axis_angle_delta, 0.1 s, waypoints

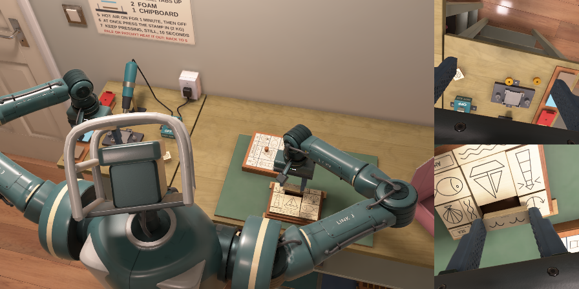R 425 -238 77, 0 0 -100, 6 100 0, 51. L 343 309 238, 0 0 -100, 0 100 0, 110. Base. Camera -354 -290 1183, 61 22 -77, 27 -96 -6

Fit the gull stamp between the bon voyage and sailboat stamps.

right position: -0.5 -0.8 -0.2; rotation: 0.00 0.00 1.00 3.5; gripper: 4.6
left position: 0.0 0.0 -0.1
base: 0.0 0.0 0.0
